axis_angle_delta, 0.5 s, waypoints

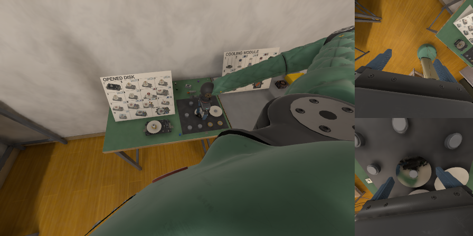R 466 -454 35, 0 0 -100, 92 -39 0, 110. L 549 498 642, 0 0 -100, 0 -100 0, 110. Base. Head -32 58. Camera 117 -36 770, 45 -28 -85, -52 -85 0

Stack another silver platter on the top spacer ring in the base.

right position: -0.1 0.0 -1.1; rotation: -0.64 -0.75 -0.15 0.1
left position: -0.1 0.0 0.0; rotation: -0.92 -0.40 -0.04 0.1
base: 0.0 0.0 0.0
head: 0.2 -0.1
